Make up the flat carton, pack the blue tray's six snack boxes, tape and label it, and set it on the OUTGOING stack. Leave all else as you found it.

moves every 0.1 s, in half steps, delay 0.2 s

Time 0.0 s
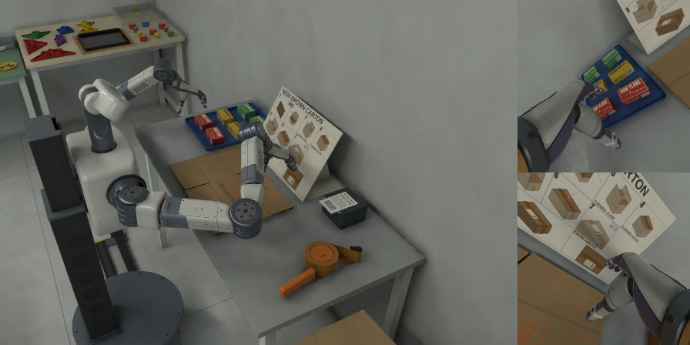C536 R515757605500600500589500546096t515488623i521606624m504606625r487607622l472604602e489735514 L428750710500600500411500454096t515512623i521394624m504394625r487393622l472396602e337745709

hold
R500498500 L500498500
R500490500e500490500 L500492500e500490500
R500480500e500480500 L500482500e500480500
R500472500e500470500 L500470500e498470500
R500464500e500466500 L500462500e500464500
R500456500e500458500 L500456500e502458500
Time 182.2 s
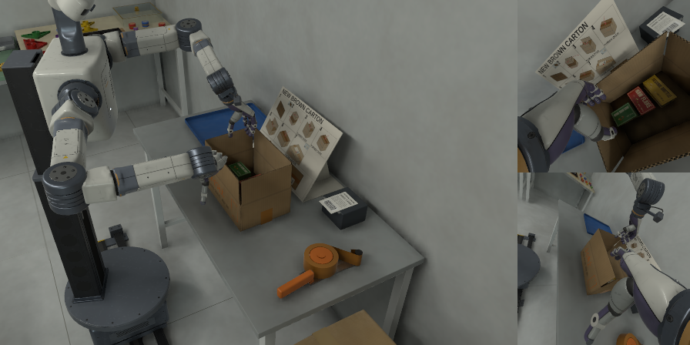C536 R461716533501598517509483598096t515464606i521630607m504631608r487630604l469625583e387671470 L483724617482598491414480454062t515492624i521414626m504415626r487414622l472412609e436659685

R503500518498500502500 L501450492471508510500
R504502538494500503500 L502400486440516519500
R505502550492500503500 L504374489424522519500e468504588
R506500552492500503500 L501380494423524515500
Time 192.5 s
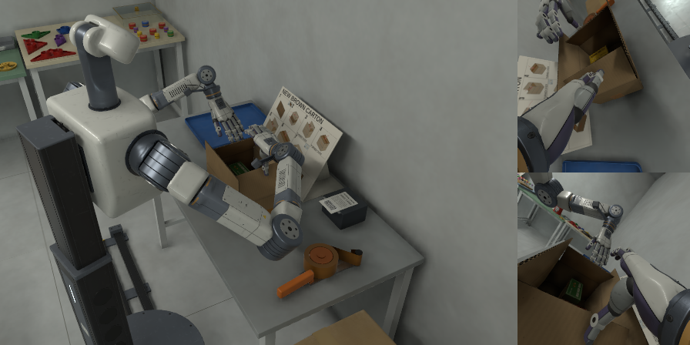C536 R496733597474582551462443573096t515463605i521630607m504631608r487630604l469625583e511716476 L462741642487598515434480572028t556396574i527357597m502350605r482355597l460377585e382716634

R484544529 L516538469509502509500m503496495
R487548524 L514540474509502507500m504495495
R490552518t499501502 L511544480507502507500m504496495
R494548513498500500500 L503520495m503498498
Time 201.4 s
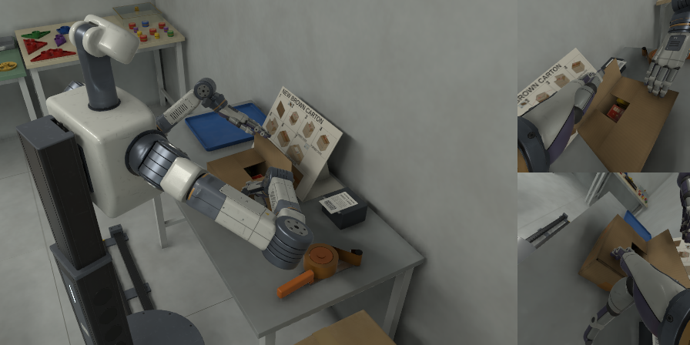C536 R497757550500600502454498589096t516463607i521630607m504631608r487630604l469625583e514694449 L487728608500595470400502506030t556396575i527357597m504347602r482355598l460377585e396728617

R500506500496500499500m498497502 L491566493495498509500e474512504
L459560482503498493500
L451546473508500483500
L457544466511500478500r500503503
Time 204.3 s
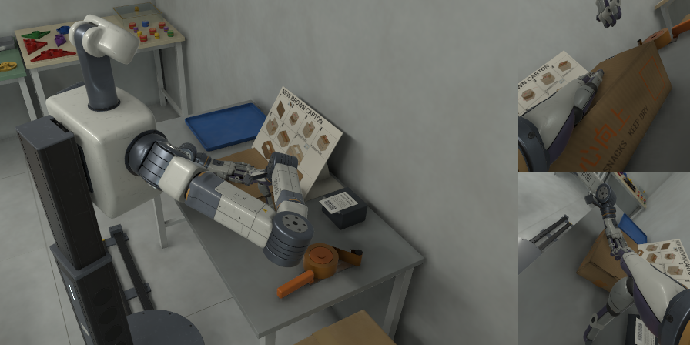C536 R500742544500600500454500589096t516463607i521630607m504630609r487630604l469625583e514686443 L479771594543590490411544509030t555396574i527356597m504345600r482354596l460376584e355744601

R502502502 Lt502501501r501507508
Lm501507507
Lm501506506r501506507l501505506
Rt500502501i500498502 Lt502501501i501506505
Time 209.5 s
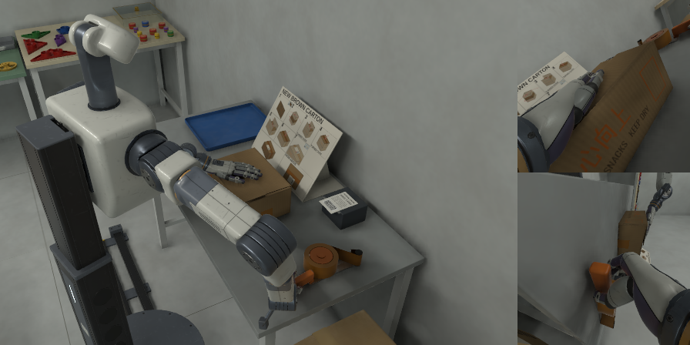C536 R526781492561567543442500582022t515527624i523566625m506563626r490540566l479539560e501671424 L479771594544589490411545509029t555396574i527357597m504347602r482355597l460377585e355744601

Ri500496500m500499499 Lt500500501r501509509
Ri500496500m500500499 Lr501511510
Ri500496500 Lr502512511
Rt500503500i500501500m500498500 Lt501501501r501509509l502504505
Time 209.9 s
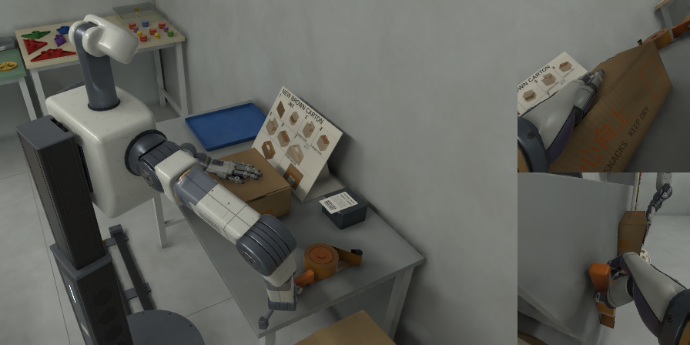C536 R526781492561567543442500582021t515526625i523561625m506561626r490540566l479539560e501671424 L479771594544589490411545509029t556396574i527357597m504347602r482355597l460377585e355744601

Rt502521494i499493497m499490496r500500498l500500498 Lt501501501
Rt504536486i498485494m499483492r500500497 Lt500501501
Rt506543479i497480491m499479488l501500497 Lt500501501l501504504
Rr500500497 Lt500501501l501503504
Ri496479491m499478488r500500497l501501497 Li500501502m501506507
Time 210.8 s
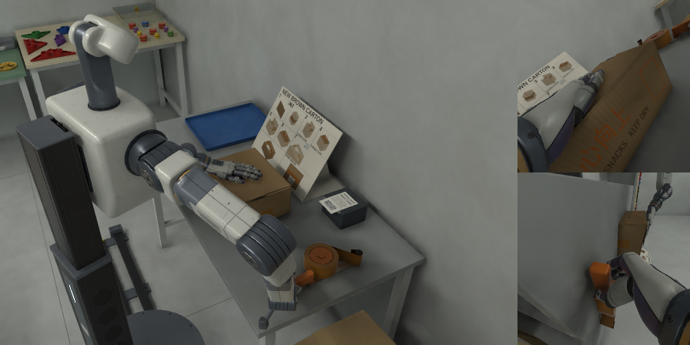C536 R526781492561567543442500582015t516529624i525560625m506559625r490540560l479540555e501671424 L479771594544589490411545509030t555396574i527356597m504346602r482355597l460377585e355744601

R502482502503500495500t504542479r500501498l500501498 Lt501501501
R507450505509500491500 Ll501504504
R514426510512500486500 Lt499500501i500502502
R520418515512500482500t506541479m498476487r499501499l500501499 Lt500500501
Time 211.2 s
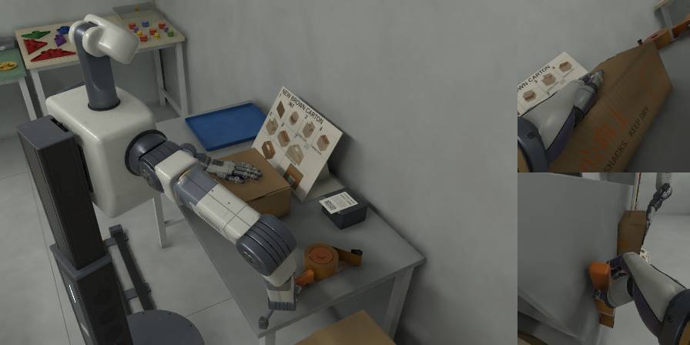C536 R526778492562565544442500582015t515529624i526559625m507560626r491541558l479541552e501668423 L479771594544589490411545509030t555396574i527356596m504346602r482355597l460377585e355744601

R525422519512500482500m498475485 Ll501504504
R530426522513500482500
R532428524512500486500t512541480m498473484r500501499 Lt501501501r502511510
R536426527510500488500 Ll501505505
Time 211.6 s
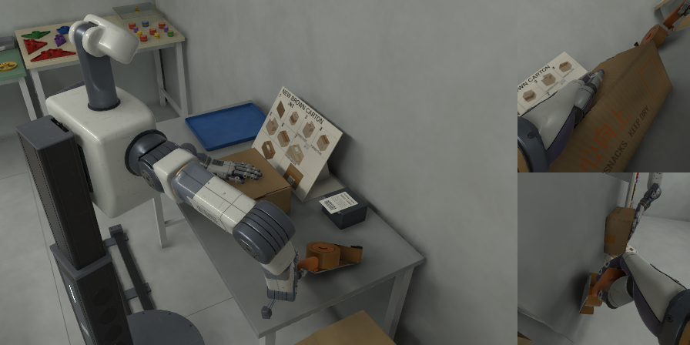C536 R530762494569554548442501582015t510530624i525557624m506562627r490542557l478542551e499658422 L479771594544589490411545509030t556396574i527356597m504346602r482355597l460377585e355744601

R528422522
R516414512 Lr502511511
R498422500509506493500 Lr502512511
R484450490520514487500
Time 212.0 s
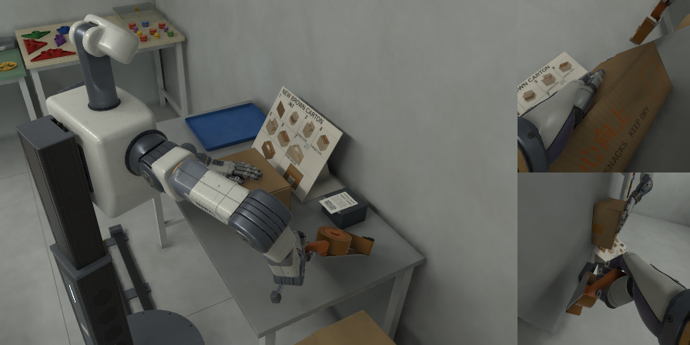C536 R536746499572548550443500582015t515529624i526558625m506560627r490542556l478542551e496647422 L479771594544589490411545510030t556396574i527357597m504346602r482355597l460378585e355743601

R471478480530520485500 Lr501511511l501504505
R463492471534520485500 Lr501512512
R459500466536514487500 Lt500501501m501506506
R459506466539508490500 Lr502511511
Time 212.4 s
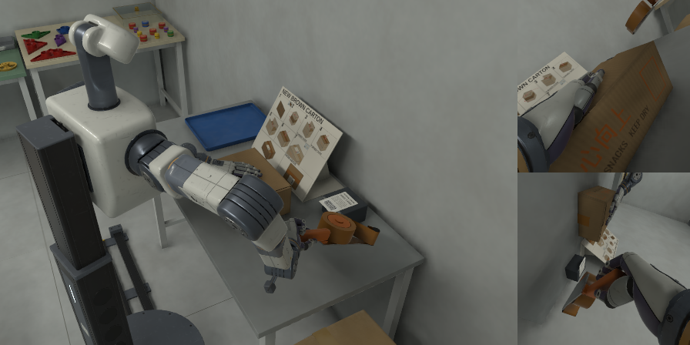C536 R532736496580536548451492587015t516529624i526559625m506560627r490542556l478542551e494645420 L479771594544589490411545510030t556396574i527357597m504346602r482355597l460377585e355743601

R468508472542502494500t505542478i494479490m499477485r500501499 Lt500501501m501507506
R479504481542498500500
R493502491541494504500 Lt499501501
R504500501538490509500 Lr501511511
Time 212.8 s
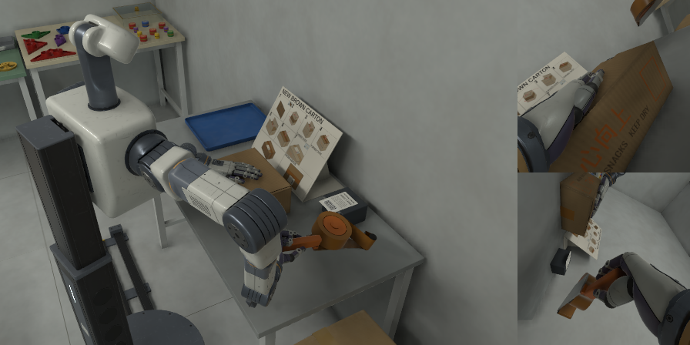C536 R524737489584519551455471584015t519529624i527559625m506559626r490543556l478542551e497656420 L479771594544589490411545510029t555396574i527357597m504347602r483355597l460377585e355744601

R516496510536486511500t501542479i492477490m499478486 Lm501506506
R522492515534484513500
R527492518533482515500 Lt501501501l501504504
R532492522531480516500 Lt502501501
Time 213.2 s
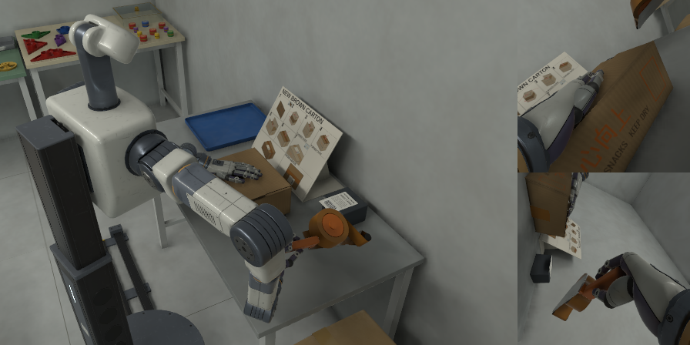C536 R526736490577511563452444568015t521530624i523561626m506558626r490543556l478542551e499664422 L479771594544589490411545509029t554396574i527357597m505347602r482355598l460377586e355744601

R534490525531478516500t498541480i497476489 Lt501500501
R536488527529478518500 Lt501500501m501506507
R537488529525476519500 Lt499500501
R537488529523476517500t497541480 Lt500501501
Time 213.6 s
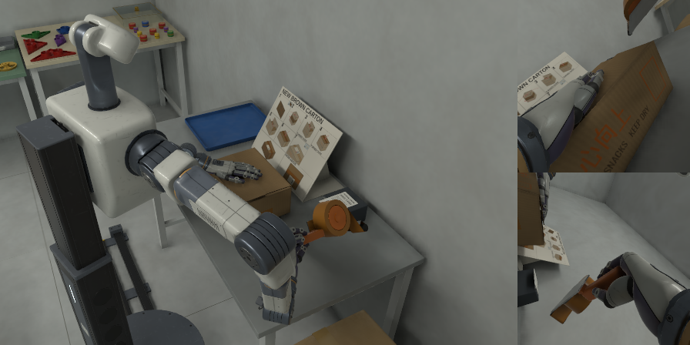C536 R531734494566507575452428549015t521529624i524561626m506558626r490543556l478542551e501672424 L479771594544589490411545509029t555396574i527357597m504347602r482355598l460378585e355744601

R535488529523474519500
R535490529521472519500 Lt500500501
R533490530517470520500t496541480 Ll501503504
R529490530515470520500
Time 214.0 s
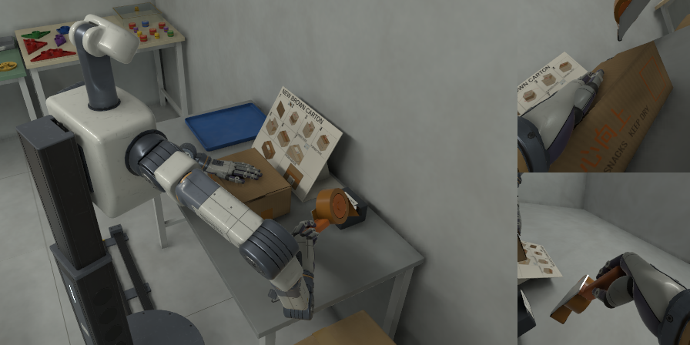C536 R537732500551503586456415529015t520529624i525560626m506558626r490543556l478542551e504679427 L479771594544589490411545509029t555396574i527357597m505347602r482355598l460378585e355744601

R524490529511470521500 Lt500501501
R518490526509468519500 Lt501502501l501503503
R513490522505466518500 Lt501501501l501504504
R509492521503466518500t496541480 Lt500501501m501506507r501511510
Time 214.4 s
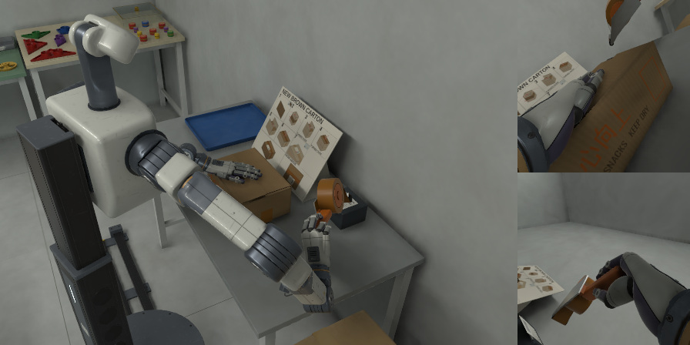C536 R542730506530502595465407513015t519529624i525560625m506559626r490543556l478542551e506684431 L479771594544589490411545509029t555396574i527357597m505347602r482355597l460377585e355744601

R503494518499466518500
R498496514495466519500
R494496511490466518500 Lt502502501l501503503
R489496510490466516500 Lt503502501m500505506
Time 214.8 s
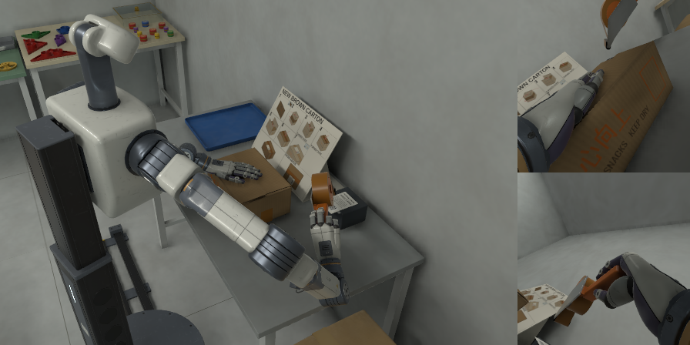C536 R542729510505505600476403506016t516529624i525559625m506560626r490543556l478542551e508687435 L479771594544589490411545509030t555396574i527357597m505347602r482355597l460377585e355744601

R485498508488468516500 Lt504502501r501511511
R482498505486468516500 Lt505502501m500507508
R480498503484468516500 Lt504502501m500510510l500503504
R480498503484468515500 Lt502501501m500506506
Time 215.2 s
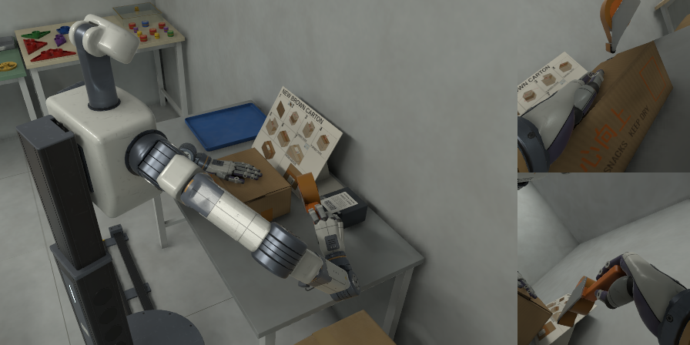C536 R538729511477516596486402513016t514529624i525558625m506560626r490543556l478542551e509687436 L479771594544589490411545509030t557397574i527357597m505346602r482355597l460377585e355743601

R480500503482470515500 Lt500501501m500510509
R478500501480470515500t502541481i495480490m498476485 Lm500507506l500503503
R482500501486476512500 Lt497500501m500506505l501504504
Rt504541480i493480490 Lt495499502i500501501l501503503
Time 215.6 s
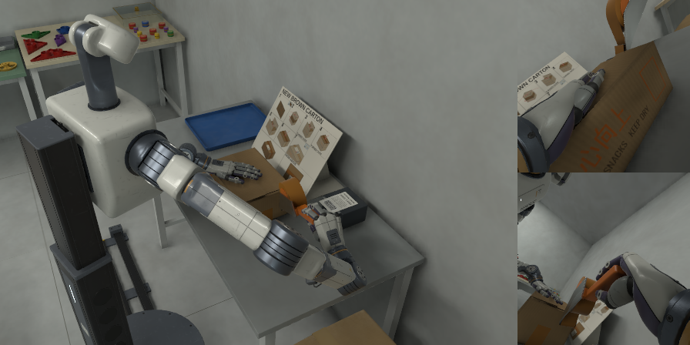C536 R533729511457524587492403523016t512529624i525558625m506561626r490543556l478542551e510685437 L479771594544589490411545509030t557397574i527357597m504347602r482355598l460377585e355744601

Rt507542480m496476486 Lm500506507
Lt495499502m501507507
R503498504502500502500t512542480m495476485 L494532499r502511511
Rt513543480i491484491m497474484 Lt495499501m501506506
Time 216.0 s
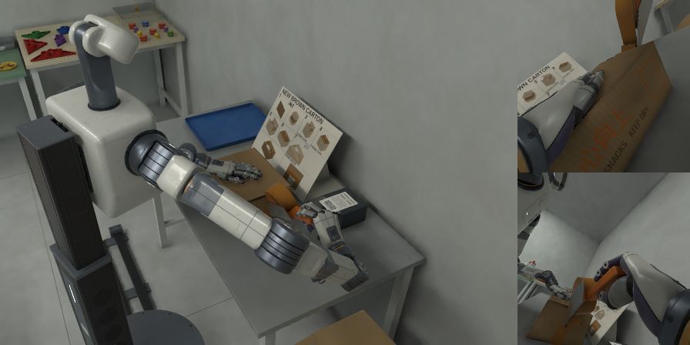C536 R531729511450527582493404528014t507528623i529553623m508561626r490543556l478542551e510685437 L479771594544589490411545510030t555396574i526357597m504347602r482355597l460377585e355744601

Lm501507507
R502500502t514543480m496476485 Lm501507508
Rt514543479i500484493 Lt498500501r503511511
R516482485501502496500 Lt498500501
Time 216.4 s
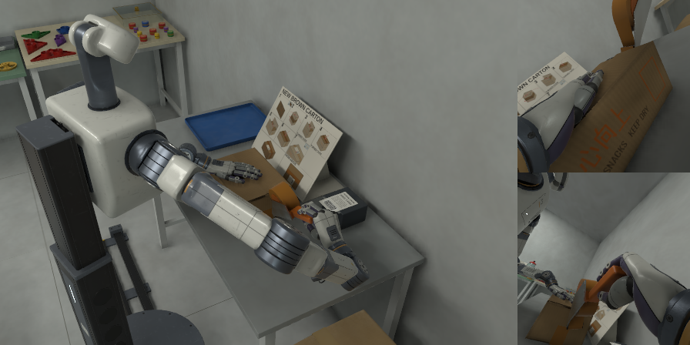C536 R531729511450527582494404528016t510527624i518558624m507559625r490543556l478542551e510685437 L479771594544589490411545510029t553396574i526357597m504347602r482355597l460377585e355744601

R537454464499506482500t503544478m499482488 Lm501506507
R547440451500510472500t497544479i501480491m499485491 Li501501502
R541448449499512468500
R528466455499514466500t494544479i501479491m499487492 Lm501505506
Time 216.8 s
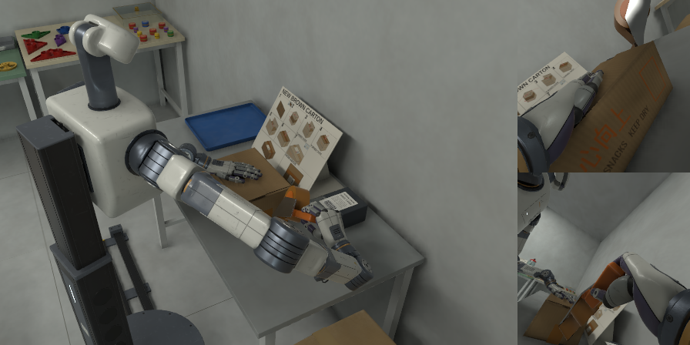C536 R535723506454532583486405530014t523527624i519560625m506553622r490543556l478542551e509679433 L479771594544589490411545509029t553396574i527357597m504347602r482355597l460377585e355744601

R516478461501514465500 Li500503503m501506506
R509488468501514465500t493544479 Li500504504m501507507
R504494471501514465500i498478490m500484490 Li500503503m501508508
R500500476499516466500m500481488 Li500500501m501506506
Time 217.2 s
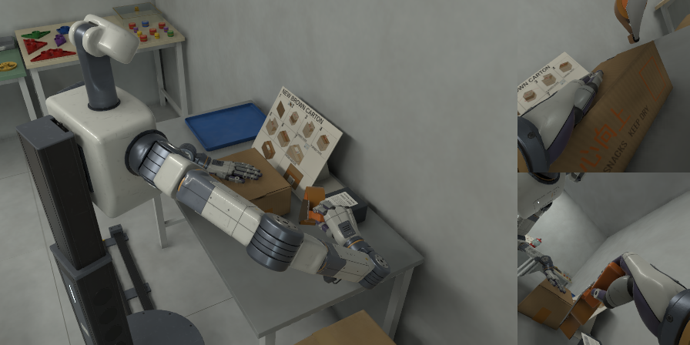C536 R541717497472543586467412534015t519527624i522560625m504555624r490543556l478542551e504671427 L479771594544589490411545509029t553396575i527357597m505346602r482355597l460377585e355744601

R499502478499516466500 Ll501503503
R497506482499516468500i503482492m499481488 Lm500506506r502511510
R496510484499516466500e470470474 Lt498500500i500500499
R492514489499518466500e468474474
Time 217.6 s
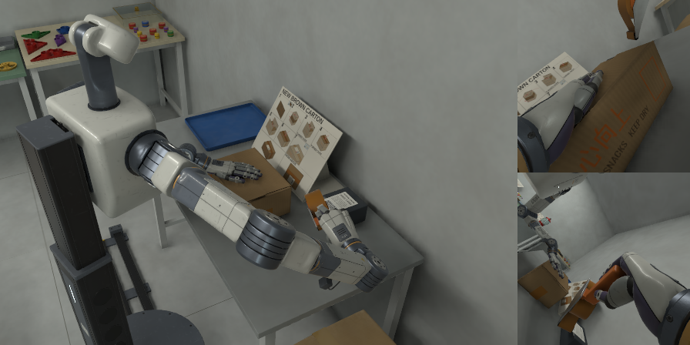C536 R541718492496550586449425541016t515527624i518559625m506558625r490543556l478542551e499663421 L479771594544589490411545509029t553396575i527356597m505347602r482355597l460377585e355744601

R493514493499518466500 Li499500500l501503504
R492516497497516468500 Lt500500501i499501501
R492518501497516468500t500543479i500481492m499479488 Lt501500501i500501501
R491522507495516468500 Li500501501r502512511
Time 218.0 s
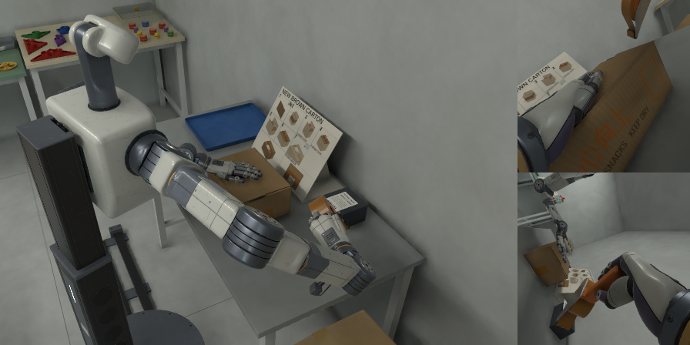C536 R540721490519551584438440550016t515527624i520559625m506558625r490543556l478542551e493658417 L479771594544589490411545510029t552395574i527356596m504347602r482355597l460377585e355744601

R492526513493516467500 Lt498500501l501503503
R491528520493516467500
R492530525491516467500 Lr502512512
R493534533489514467500 Li500501501r502513512
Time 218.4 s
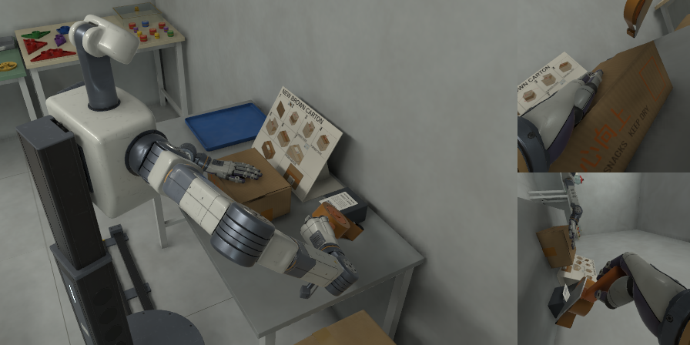C536 R539726491537550578433456560016t514527624i524558625m507559625r490543556l478542551e488654414 L479771594544589490411545509029t553395574i527356596m504347602r482355597l460377585e355744601

R494538539485512468500
R493542537481510468500 Lr502512512
R495548533479508469500 Li500501502
R495558523485504478500
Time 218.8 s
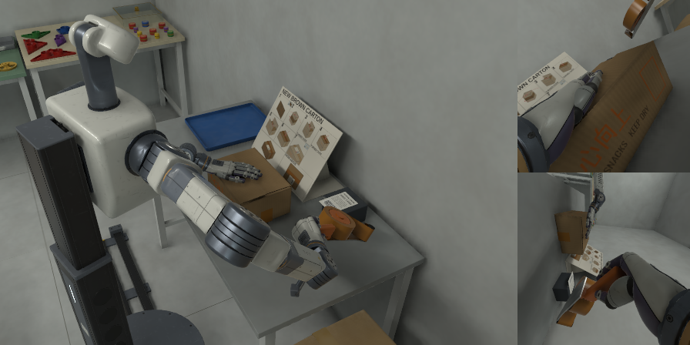C536 R538734498557547567432481571016t514527624i524558625m507559625r490543556l478542551e488654414 L479771594544589490411545510028t552395574i527357596m504347602r482355597l460377585e355744601

R498570512492502489500 Lt499501502
R493574497497500496500 Li500500501
R484572484498498498500
R474570477494498501500 Lt499500501i500501501
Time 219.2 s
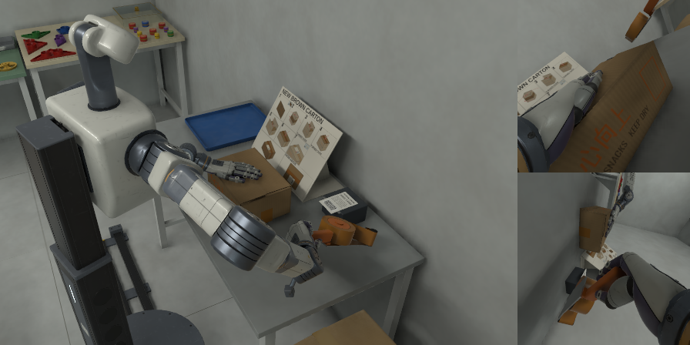C536 R538746501563547562432493573016t513528624i524558625m507559625r490543556l478542551e493660416 L479771594544589490411545510029t552395575i527356597m504347602r482355597l460377585e355744601

R470568478491498505500t503543479m497479487 Li500502502l501503504
R473568482487498510500 Lt499500500i500501500
R477572483483498511500 Li500501501
R482570487483498511500t510542480 Li500501501l501502503
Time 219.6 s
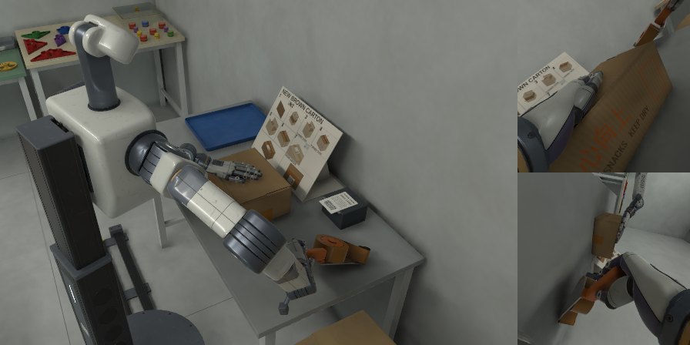C536 R531762496560553560431495573015t508529623i524556624m510561625r490543556l478542551e497665419 L479771594544589491411545510029t551395575i527357597m504347602r482355598l460377585e355744601

R486564490485498510500 Li500500499
R491558493487500510500 Lt500499499i500500499
R493552497487500508500t510542481m495479490 Li500501500l501503503
R496538501489500506500t504521494i498491497m497490496 Li500500499
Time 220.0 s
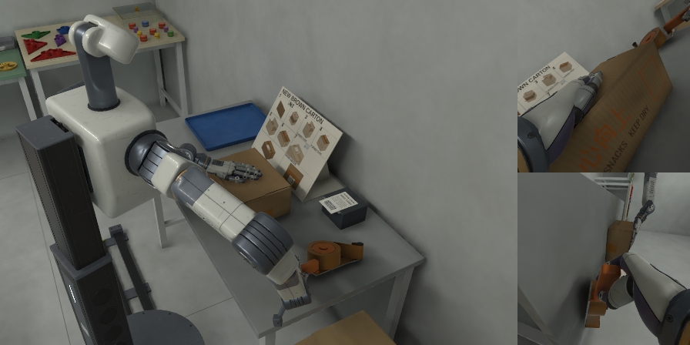C536 R528774493556562555431498572015t510528624i525557625m509559624r490543556l478542551e501670423 L479771594544589491411545509029t550395575i527357597m505347602r482355598l460377585e355744601

Rt499500500i500499500m500500501 Li500500499l500503502
Rt498498499i500502499m500503500 Lt501500500i500501499r502512511
Rt498497499i500504499m501506500 Li500499497
R502500502498498500500t500493499i501512499m501513500r500498502l500499502 Li501499496
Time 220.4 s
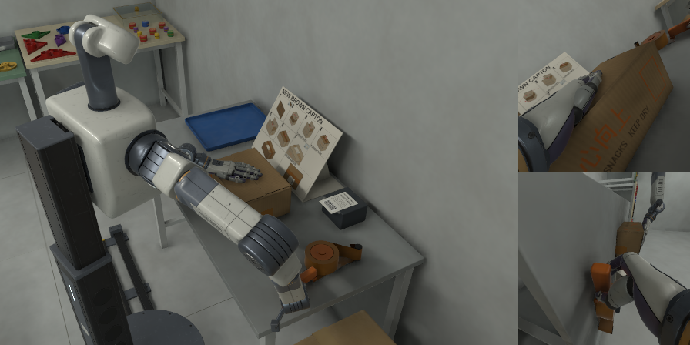C536 R527781493554566552431499573020t511525624i525559625m509560625r490543556l478542551e502672425 L479771594544589491411545510028t551395574i527357597m505347602r482355598l460377585e355744601

Rt503493500i499513500m499511501r500499504l501498503
Rt504497501i499509501m498507501r500498507l501498506 Lt500501500i501498494
Rt504501501m497502501l500499504 Li499500500
Rt502503500r500500504 Lt500501501i499501503m500506507
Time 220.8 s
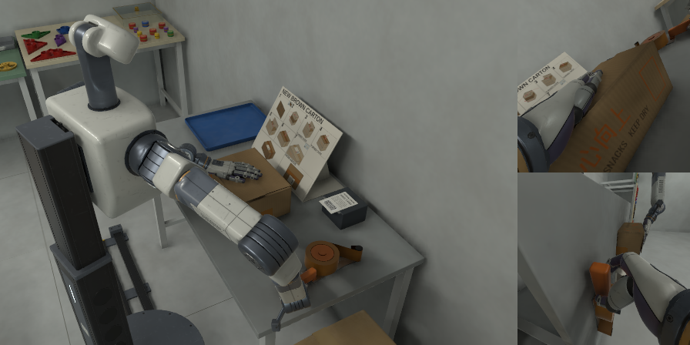C536 R527780493554567552431500572038t512518624i525571625m509571625r490542559l479540553e502672425 L479771594544589490411545510028t552394573i527356594m504347602r482355597l460377585e355744601

Rm499500500r500500502l500500502 Lt498500502i499503506
Rt501501500r500500502 Lt499500502i500502503
Lt497500502m499506506
Rr500500502l501500501 Lt498500501m500505506l501502503
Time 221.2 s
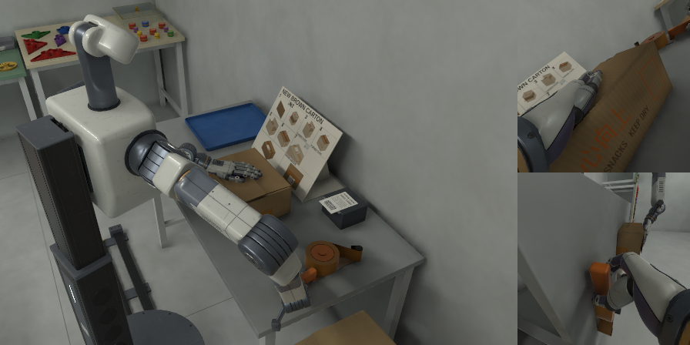C536 R527780493554567552431500572037t514521624i524573625m507572625r490541564l478539558e502672425 L479771594544589490411545510028t551394574i527356596m504346602r482355597l460377585e355744601

Lt500501501i500501502
Rt500496501i500505501m500503500r500499502l500500501 Lt499501501r502512512l501503504
Rt500486502i499517502m499512502r500498516l501497507 Lm500506506
Rt500475501i498523501m498523502r498512541l500501528 Lt499500501i501501501r502512512
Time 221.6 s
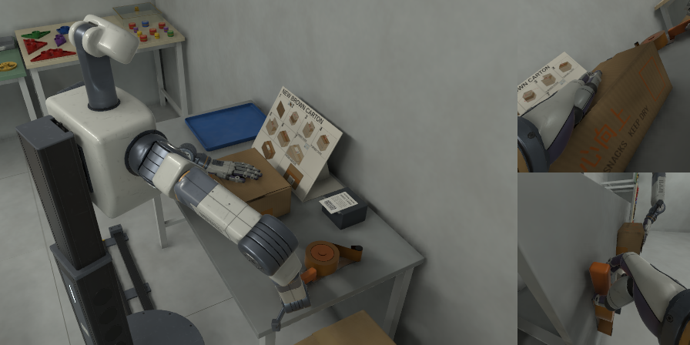C536 R527780493554567552431500572037t515521624i524573626m507572625r490541566l479539559e502672425 L479771594544589490411545510028t551394574i526356596m504346602r482355597l460377585e355744601

Rt500473498i497522499m498525501r497542553l497526546 Lt499500501i501500500m500505505
Rt500481497i498517497m498522498r496566537l492561536
Rr499553513l493561514 Li500501501m500506506
Rr501526500l497535498 Li500501501
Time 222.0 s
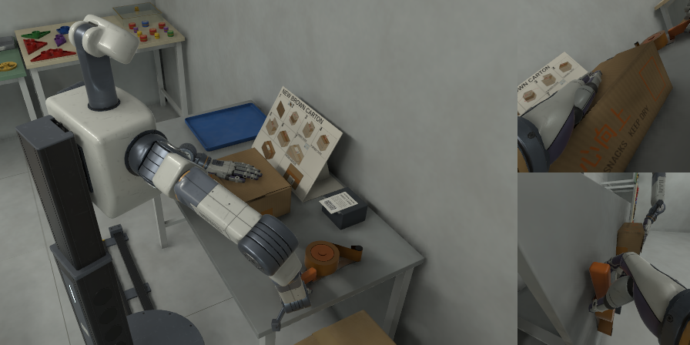C536 R527780493554566552431500572089t515494625i522599626m505597627r488563617l478551600e502672425 L479771594544589490411545510029t550395574i527356596m504346602r482355597l460377585e355744601

Rr501509498l500512496
R502494502l500505497 Li500502502
R502460502
R502424502
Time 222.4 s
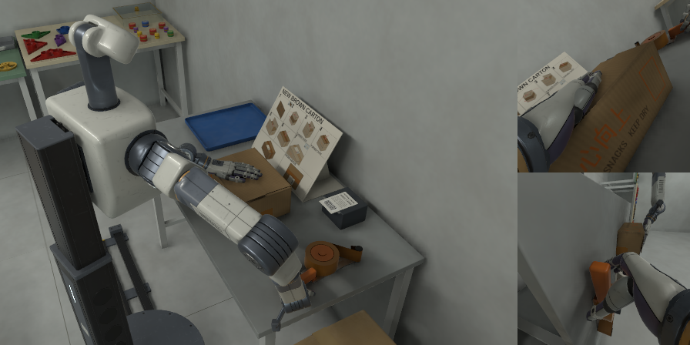C536 R527780493554567552431500572096t515488623i521604625m504606625r488605622l473601604e502672425 L479771594544589490411545510028t550394574i527356596m504347602r482355597l460377585e355744601

R502404502e449440455
R502412502
R502448502
R502482502 Lr503512512
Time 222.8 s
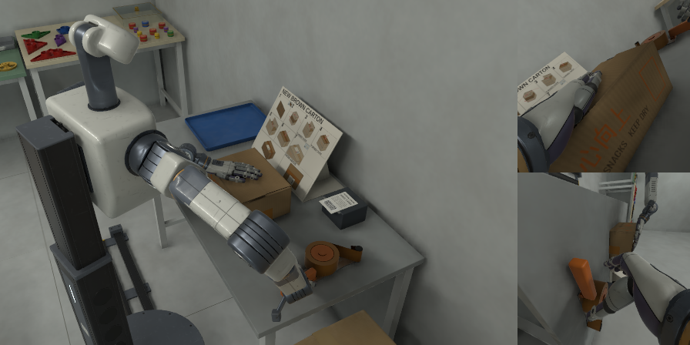C536 R527765493554567551431500572096t515488623i521604625m504606625r487607621l473601604e493661417 L479771594544589490411545510028t550394574i527357597m504347602r482355597l460377585e355744601

hold
hold
Lr502512511
hold
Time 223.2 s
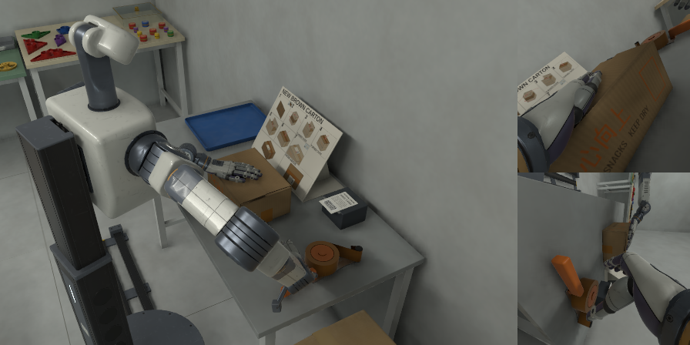C536 R527760493554567552431500572096t515488623i521604625m504606625r487607621l473601604e492659416 L479771594544589491411545510028t550394574i527357597m504347602r482355598l460377585e355744601

Rr500497501
Ri501502499m501500500r500477499l500491504
Ri502502499m502500500r501442481l504460501 Lr503512511
Rm502500500r502440456l506440478
Rr502464450l505452454
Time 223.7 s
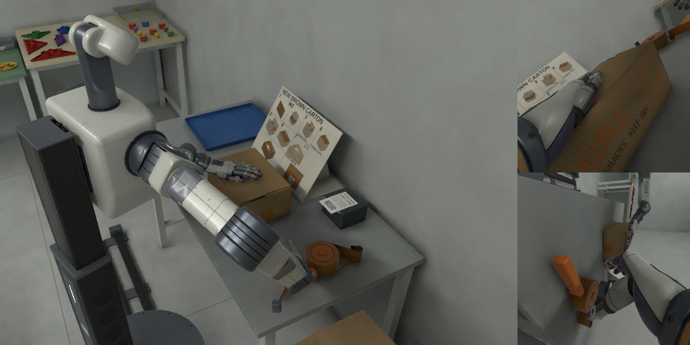C536 R527761493554567552431500572096t515488623i522602625m505606625r488562613l475572610e492659416 L479771594544589490411545510028t550394574i527357597m504347602r482355597l460377585e355744601

Ri501504499r501489468l502481459
Rr501499489l501499477 Lr503512512
Rl500501492
Rr500500498 Lm501506507
